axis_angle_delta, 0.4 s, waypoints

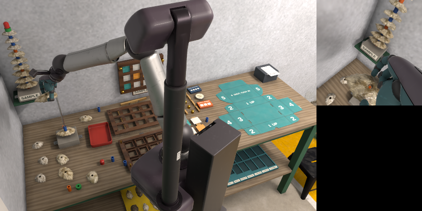R 633 246 377, 1 26 -96, 100 -4 0, 34, tips 15 13 111, 15 79 112, 6 45 63, -10 43 57, -22 42 51. Base. Camera -425 540 1152, 57 -52 -64, -67 -74 1

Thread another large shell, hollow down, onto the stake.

position: 6.9 -6.2 2.3; rotation: 0.06 0.00 -1.00 12.2; gripper: 1.9; thumb: 0.0 1.4 -0.3; index: 0.2 -1.1 -0.3; middle: 0.0 0.0 0.1; ring: 0.0 0.0 0.0; little: 0.0 0.0 0.0
